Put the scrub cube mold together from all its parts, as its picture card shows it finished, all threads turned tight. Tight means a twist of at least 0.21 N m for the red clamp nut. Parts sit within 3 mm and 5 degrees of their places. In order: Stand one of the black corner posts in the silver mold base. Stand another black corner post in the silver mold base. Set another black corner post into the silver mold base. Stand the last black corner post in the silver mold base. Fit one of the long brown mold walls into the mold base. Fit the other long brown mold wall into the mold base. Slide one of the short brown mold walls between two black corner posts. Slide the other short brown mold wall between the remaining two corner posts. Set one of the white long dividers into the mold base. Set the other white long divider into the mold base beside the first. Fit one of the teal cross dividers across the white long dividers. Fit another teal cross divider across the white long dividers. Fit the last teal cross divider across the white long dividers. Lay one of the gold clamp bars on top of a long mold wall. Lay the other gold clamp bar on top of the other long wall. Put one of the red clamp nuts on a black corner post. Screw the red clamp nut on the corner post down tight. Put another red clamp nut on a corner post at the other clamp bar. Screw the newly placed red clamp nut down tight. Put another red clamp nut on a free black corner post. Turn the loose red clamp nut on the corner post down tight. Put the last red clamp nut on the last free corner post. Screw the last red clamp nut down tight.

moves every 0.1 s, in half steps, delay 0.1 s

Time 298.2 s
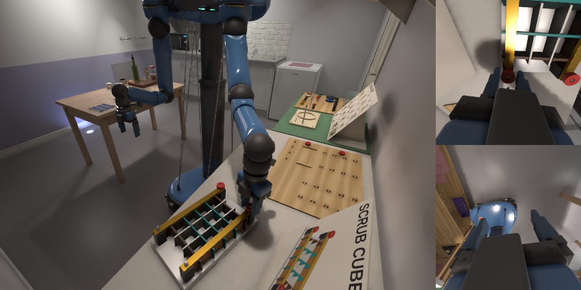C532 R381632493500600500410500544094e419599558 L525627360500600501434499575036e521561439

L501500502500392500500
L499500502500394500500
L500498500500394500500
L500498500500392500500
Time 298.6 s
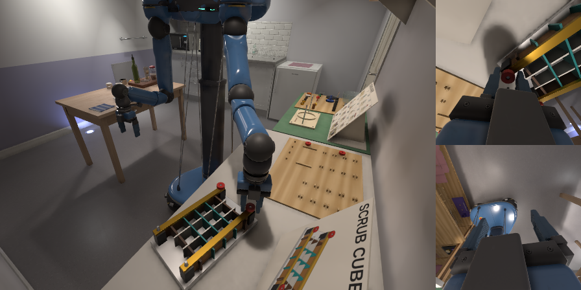C532 R381632493500600500410500544094e419599558 L525627360500600500400500502036e521561440

L500498500500390500500
L500500500500392500500
L500500500500392500500
L500500500500392500500
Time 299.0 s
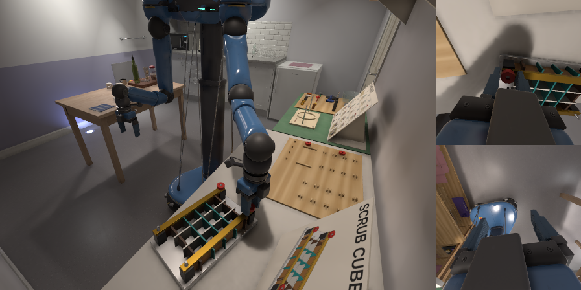C532 R381632493500600500410500544094e419599558 L525626360500600500424500435036e521561440

L500498500500392500500
L500498500500396500500
L500500500500418500500
L500500500500446500500
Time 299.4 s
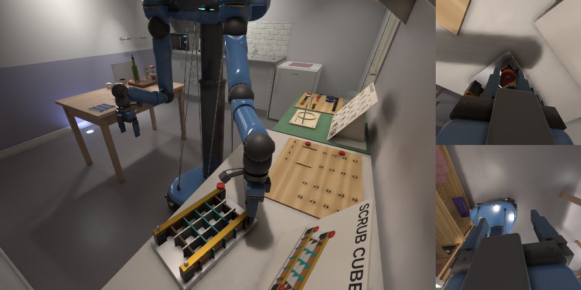C532 R381632493500600500410500544094e419599558 L525626360500600500504500400036e521561439

L500498500500472500500
hold
hold
L499500502500500500464
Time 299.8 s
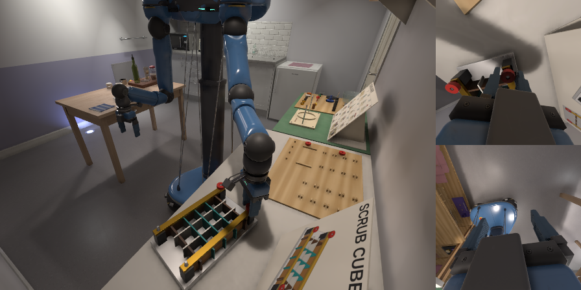C532 R381632493500600500410500544094e419599558 L525626360500600500530500405036e521561439

hold
hold
hold
hold
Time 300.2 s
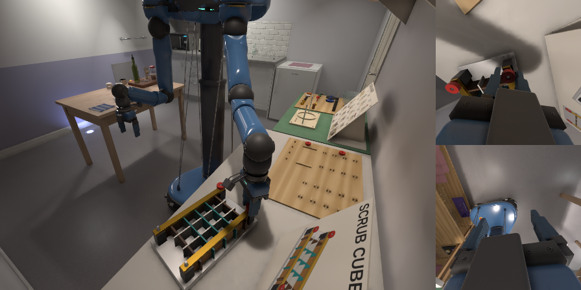C532 R381632493500600500410500544094e419599558 L525627360500600500530500405029e521562440

hold
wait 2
L500500500500546500500
L500500500500592500500
L500500500500608500500
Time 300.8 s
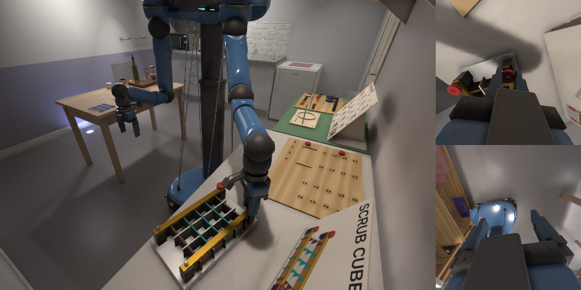C532 R381632493500600500410500544094e419599558 L525627360500600500517500401028e521562440

L500500500500608500500
L500500500500608500500
L500500500500608500500
L501500498500608500500
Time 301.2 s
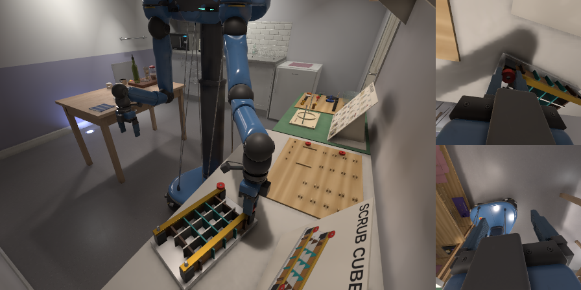C532 R381632493500600500410500544094e419599558 L525627360500600500439500421028e521562440

L501500498500608500500
L501500498500608500500
L501500498500608500500
L501500498500608500500
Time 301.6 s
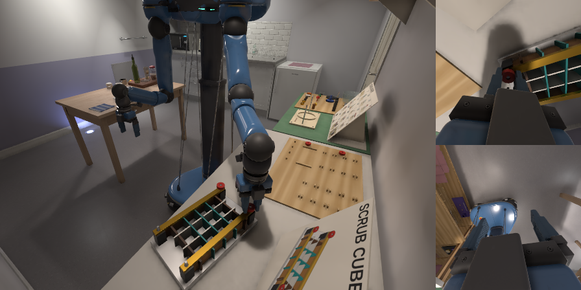C532 R381632493500600500410500544094e419599558 L525627360500600500400500491028e521561440

L501500498502608501500
L499500498502608501500
L499500498499608502500
L498500499499610502500
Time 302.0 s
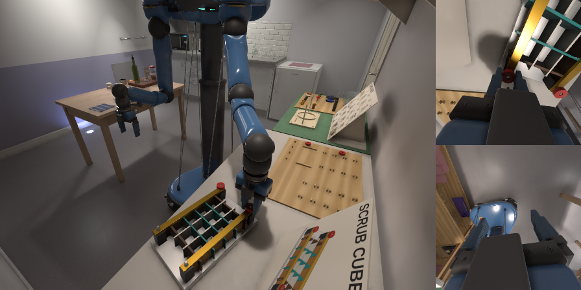C532 R381632493500600500410500544094e419599558 L525627360500600501419500559028e521561439

L498500499499610502500
L498500499501608502500
L498500499501608502500
L498500499499608502500
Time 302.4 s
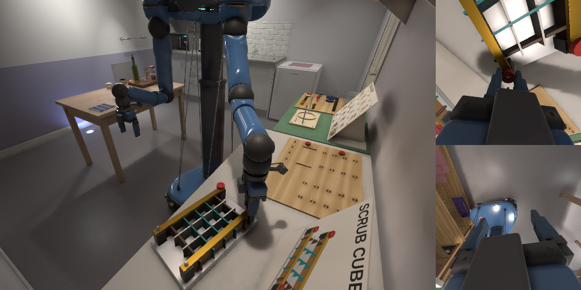C532 R381632493500600500410500544094e419599558 L525627360500600500499500600028e521561439

L498500499499608502500
L498500499502608501500
L498500499500604500500
L498500499499582502500
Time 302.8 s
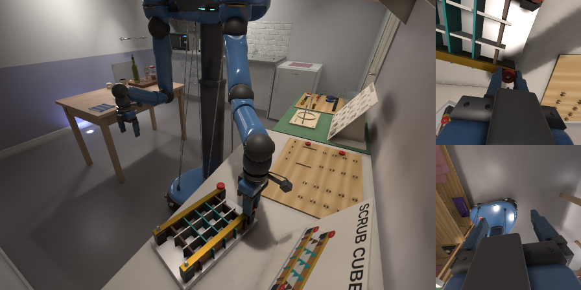C532 R381632493500600500410500544094e419599558 L525627360500600501573499569028e521561439

L500500500499556502510
L500500500500528500508
L500500500500508500500
hold
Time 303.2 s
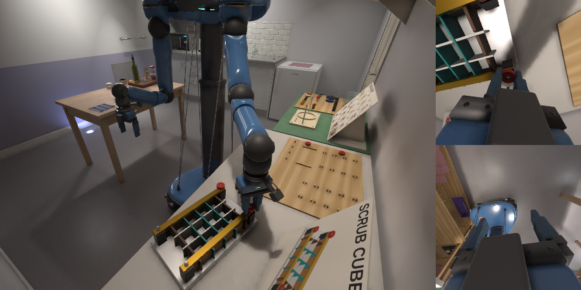C532 R381632493500600500410500544094e419599558 L525627360500600501595499530028e521561439

L499500502500492500500
L499500502500454500500
L500498500500414500500
L500498500500396500500
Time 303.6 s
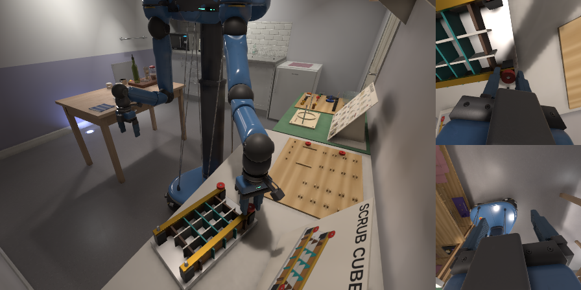C532 R381632493500600500410500544094e419599558 L525627360500600501590500544036e521561439

L500500500500392500500
L500500500500392500500
L500498500500392500500
L499498502500392500500
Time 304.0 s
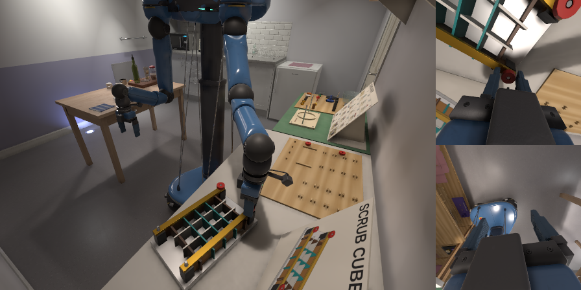C532 R381632493500600500410500544094e419599558 L525627360500600500531500595036e521561439

L499500502500392500500
L500500500500392500500
L500500500500392500500
L500498500501392498500
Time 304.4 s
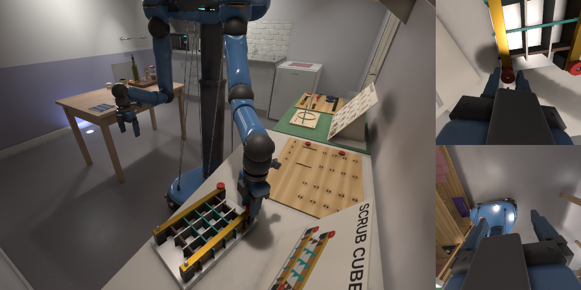C532 R381632493500600500410500544094e419599558 L525627360500600500451500587036e521561439

L500498500502392499500
L500498500500392500500
L502500501500392500500
L501500502500392500500
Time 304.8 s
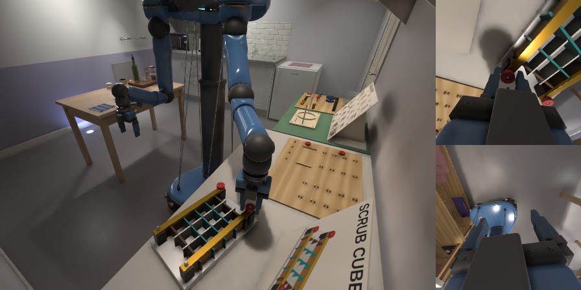C532 R381632493500600500410500544094e419599558 L525627360500600501403500523036e521561439

L500500500500392500500
L500500500500392500500
L500498500500392500500
L499500502500392500500
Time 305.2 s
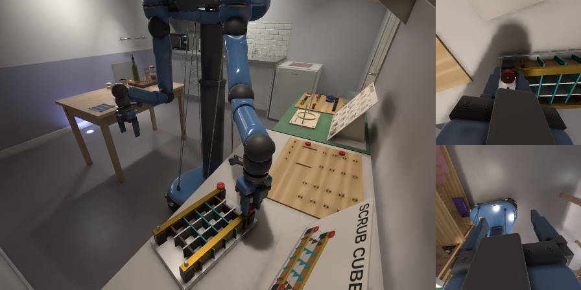C532 R381632493500600500410500544094e419599558 L525627360500600501417500444036e521561439

L500500500501392498500
L500500500501392498500
L500498500500396500500
L499500502500418500500
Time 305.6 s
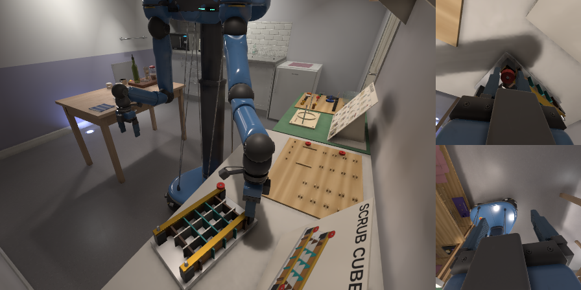C532 R381632493500600500410500544094e419599558 L525627360500600501475501403036e521561439

L500500500500446500500
L500500500500472500500
hold
hold
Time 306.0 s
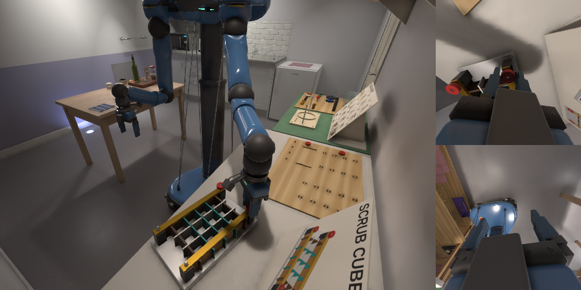C532 R381632493500600500410500544094e419599558 L525627360500600501530501404036e521561439

L500498500500500500464
hold
hold
hold
L500500500
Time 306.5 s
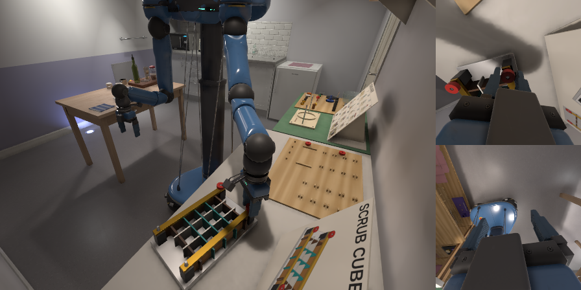C532 R381632493500600500410500544094e419599558 L525627360500600501530501405029e521561439

hold
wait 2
L500500500498542499500
L500500500498584499500
L500500500500598500500
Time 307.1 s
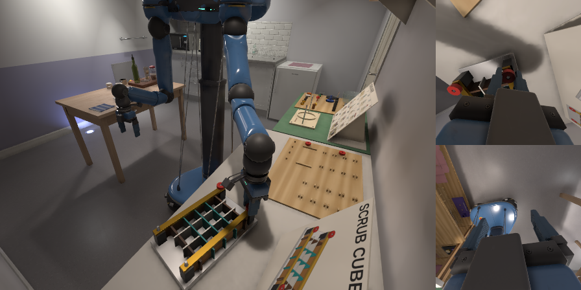C532 R381632493500600500410500544094e419599558 L525627360500600501518501402028e521561439

L500500500499598502500
L500500500499598502500
L500500500499600502500
L500500500499600502500
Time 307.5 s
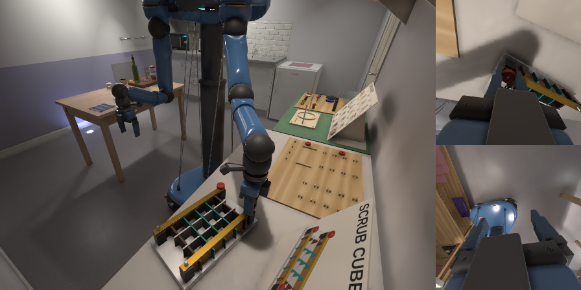C532 R381632493500600500410500544094e419599558 L525627360500600501446501416028e521561439

L500500500499598502500
L500500500499598502500
L500500500499598502500
L500500500499600502500
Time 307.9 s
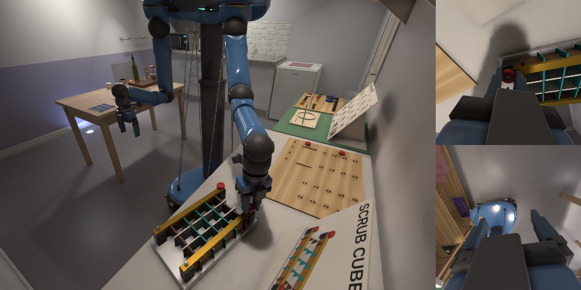C532 R381632493500600500410500544094e419599558 L525627360501600501403501475028e521561439

L500500500499600502500
L500500500501598502500
L498500499501598502500
L498500499501598502500
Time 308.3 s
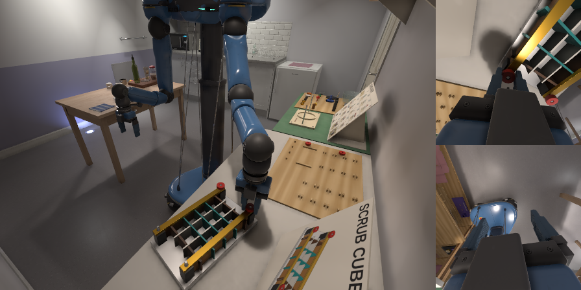C532 R381632493500600500410500544094e419599558 L525627360501600500413500549028e521561439

L498500499501598502500
L500500500501600502500
L500500500501596502500
L500500500501584502500
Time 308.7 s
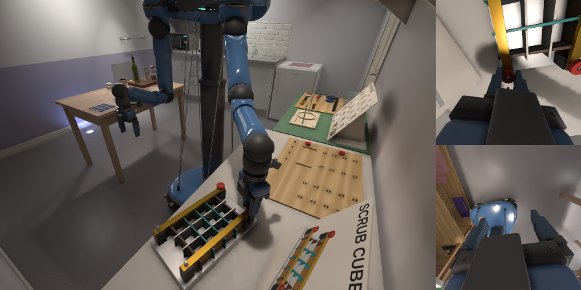C532 R381632493500600500410500544094e419599558 L525627360500600500469500595028e521561439

L498500499502570501500
L498500499502558501500
L498500499500550500500
L500500500500546500500
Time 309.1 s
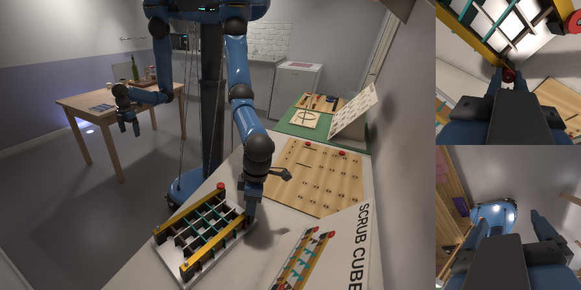C532 R381632493500600500410500544094e419599558 L525627360500600500524500597028e521561439

L500500500502546501500
L500500500502546501500
L498500499500546500500
L498500499500548500500
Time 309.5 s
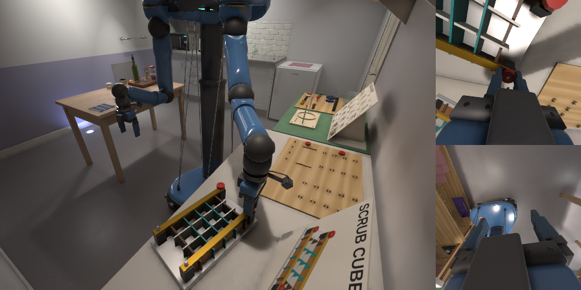C532 R381632493500600500410500544094e419599558 L525627360500600501555499583028e521561439

L500500500500546500500
L500500500500528500500
L500500500500512500500
hold
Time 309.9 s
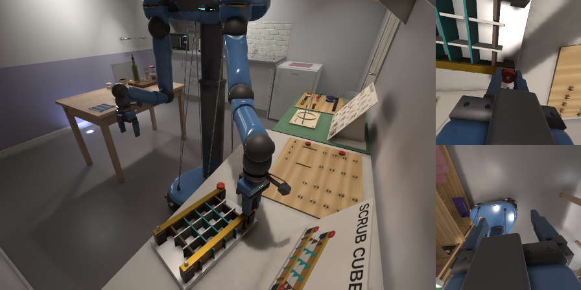C532 R381632493500600500410500544094e419599558 L525627360500600501576499565028e521561439

hold
L500500500500524500500
L500500500500544500500
L500500500500550500500
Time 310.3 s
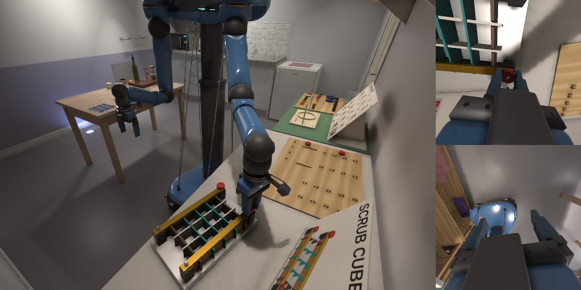C532 R381632493500600500410500544094e419599558 L525627360500600501581500559029e521561439

L498500499500546500510
L500500500499528502507
L500500500499510502500
hold
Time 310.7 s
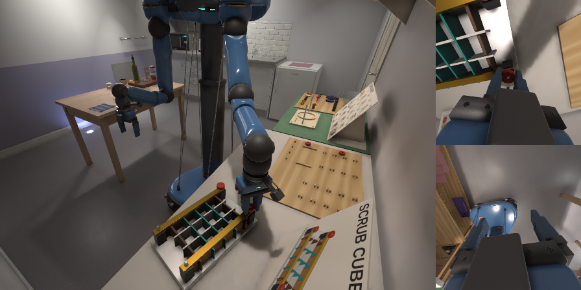C532 R381632493500600500410500544094e419599558 L525627360500600500594500533029e521561439

hold
hold
L499498502500494500500
L500498500500468500500
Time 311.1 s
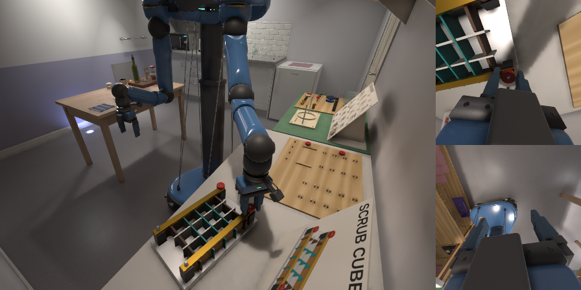C532 R381632493500600500410500544094e419599558 L525627360500600500595500532036e521561439

L500500500501440498500
L500500500501426498500
L500500500500424500500
L500498500500424500500
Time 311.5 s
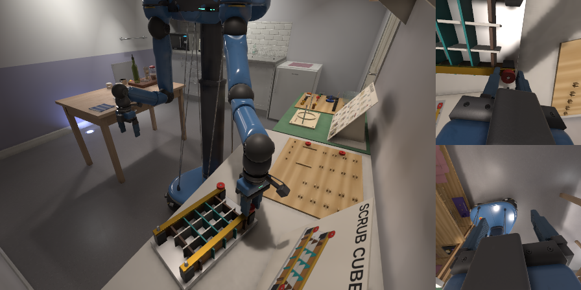C532 R381632493500600500410500544094e419599558 L525627360500600501576499565036e521561439

L500498500500426500500
L499500502500438500500
L499500502500452500500
L500500500500472500500
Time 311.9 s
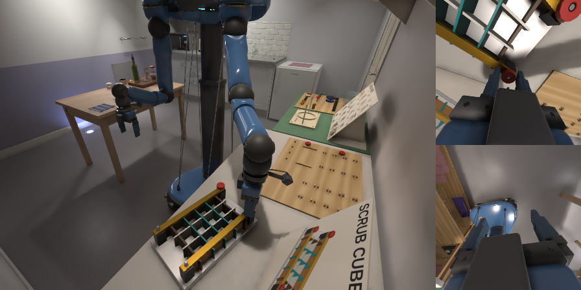C532 R381632493500600500410500544094e419599558 L525627360500600501536500593036e521561439

hold
hold
L500500500500502500464
hold
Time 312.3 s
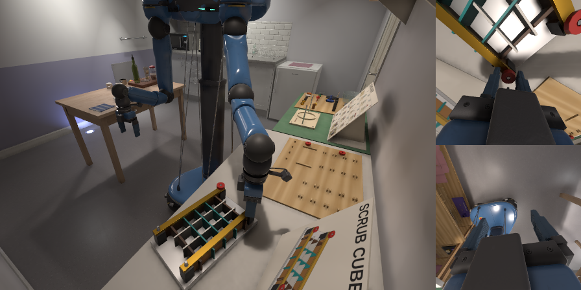C532 R381632493500600500410500544094e419599558 L525627360500600501519500598036e521561439

hold
L499498502
hold
L500498500
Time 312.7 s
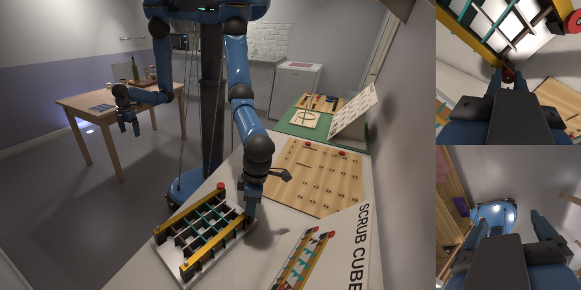C532 R381632493500600500410500544094e419599558 L525627360500600501520499598028e521561439

hold
hold
L500498500500518500500
L500498500500538500500
L500498500500548500500
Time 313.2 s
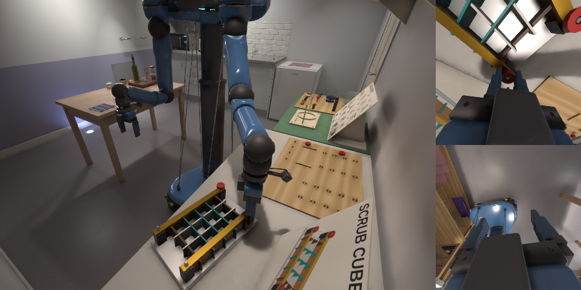C532 R381632493500600500410500544094e419599558 L525627360500600501525499597029e521561439

L500498500500548500500
L500498500500536500500
L500498500500524500500
L500498500500518500500
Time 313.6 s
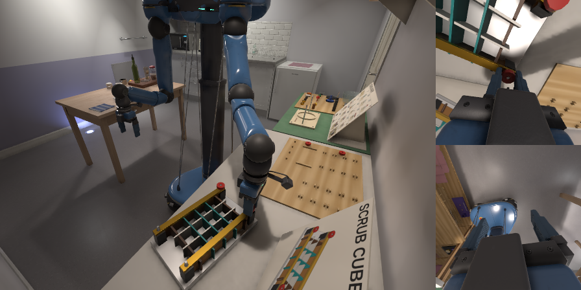C532 R381632493500600500410500544094e419599558 L525627360500600501553499585029e521561439

L500498500500516500500
L500498500500516500500
L500498500500518500500
L500498500500530500500
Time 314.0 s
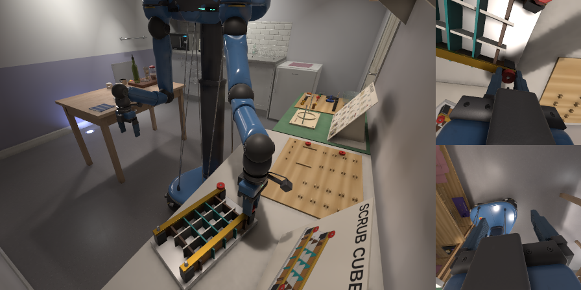C532 R381632493500600500410500544094e419599558 L525627360500600501563499578029e521561439

L500498500499538502500
L498498499499526502500
L498500499500512500500
hold
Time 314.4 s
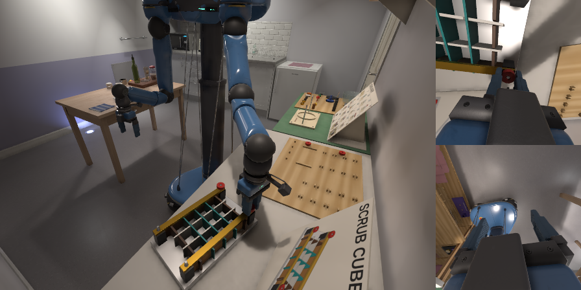C532 R381632493500600500410500544094e419599558 L525627360500600501577500564029e521561439

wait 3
L500500500500504500510
L500500500500502500509
hold
hold
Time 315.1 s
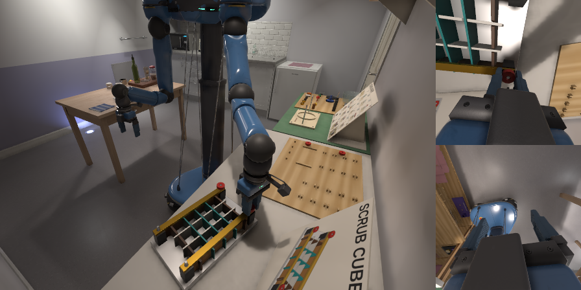C532 R381632493500600500410500544094e419599558 L525627360500600501578500563028e521561439

L499498502500502500500
L499498502
L499492502
L500476500
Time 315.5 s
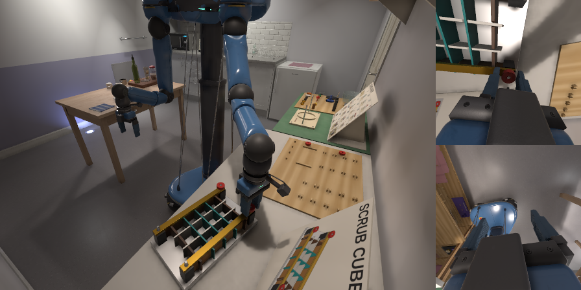C532 R381632493500600500410500544094e419599558 L525627360500600501578500562037e521561439

L505470504
L512476510
L525486522500492500500
L546494536500480500500
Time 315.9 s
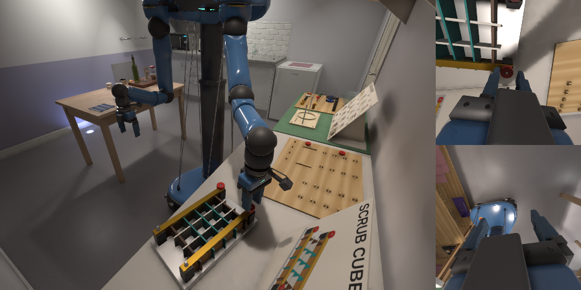C532 R381632493500600500410500544094e419599558 L526622361500600501578500562037e521563440

L565500550500468500500
L579500560500458500500
L585500566500452500500
L585500568502450499500
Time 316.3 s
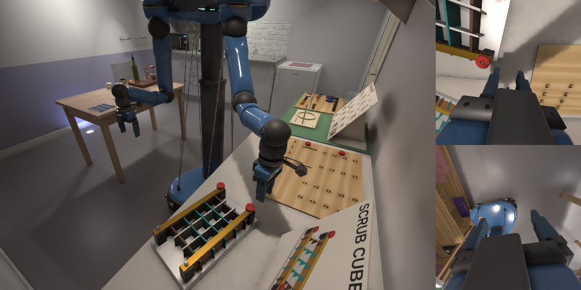C532 R381632493500600500410500544094e419599558 L539621371500600500562500579037e527572449

L585500568502450499500
L587500566500450500500
L587500566500450500500
L585500568502448499500
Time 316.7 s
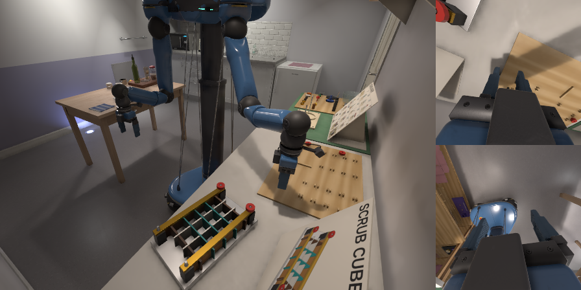C532 R381632493500600500410500544094e419599558 L559621386500600500528500596037e535580460

L585500568501448498500
L585500568500450500500
L587500566500450500500
L587498566501450498500
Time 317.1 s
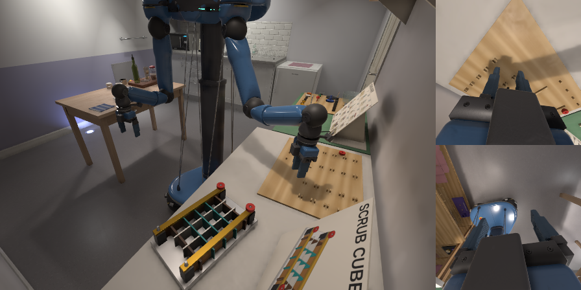C532 R381632493500600500410500544094e419599558 L578621401500600500488500599037e541584469

L585500566502450499500
L585500566502450501500
L585500566500450500500
L585500568500450500500
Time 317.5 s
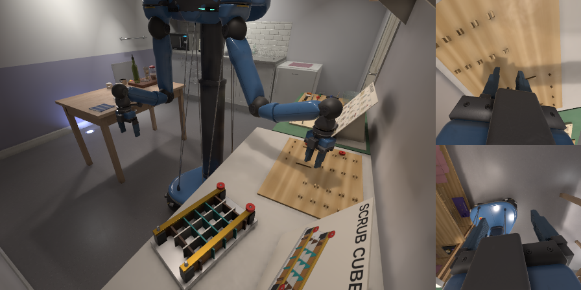C532 R381632493500600500410500544094e419599558 L597621415500600500451500587037e549584475

L585498568501450498500
L587498566501450498500
L585500566500450500500
L585500566500450500500
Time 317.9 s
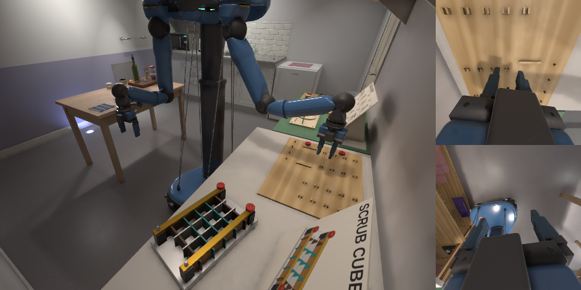C532 R381632493500600500410500544094e419599558 L614621428500600500425500566037e557583480

L587500566501450498500
L587502566501450498500
L585506566501450498500
L583514565501450498500
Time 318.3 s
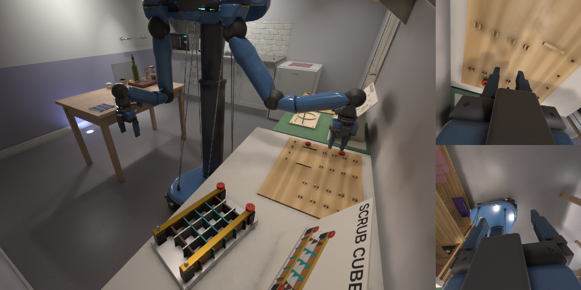C532 R381632493500600500410500544094e419599558 L635622445500600500404500528037e568578484

L576526561500454500500
L566536552500464500500
L550542537501478498500
L529546521501490498500
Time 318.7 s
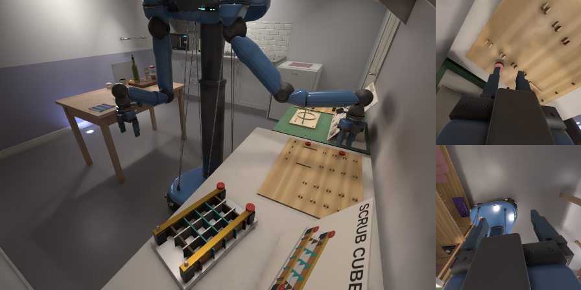C532 R381632493500600500410500544094e419599558 L652627458499600500400499494037e579570488

L514540510
L503526503
L500512500
hold
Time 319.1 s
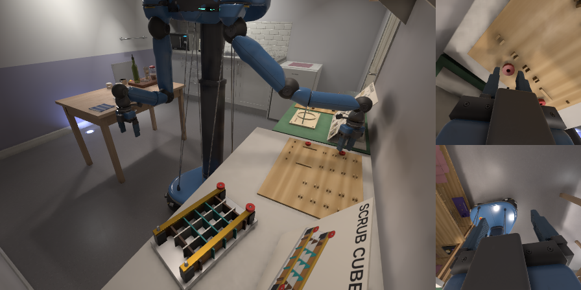C532 R381632493500600500410500544094e419599558 L657635461500600500401500489037e582567489

hold
L501510498498502499500
L499522498
L501524498
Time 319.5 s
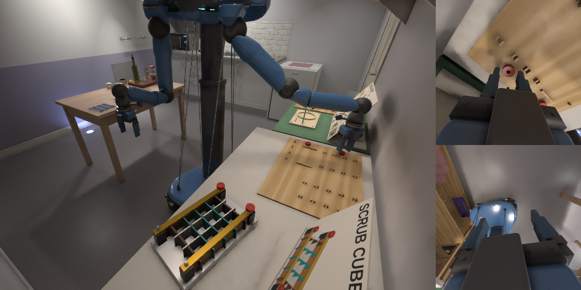C532 R381632493500600500410500544094e419599558 L657637461500600500401500490037e582567489

L501520498
L500512500
L500506500
L500502500
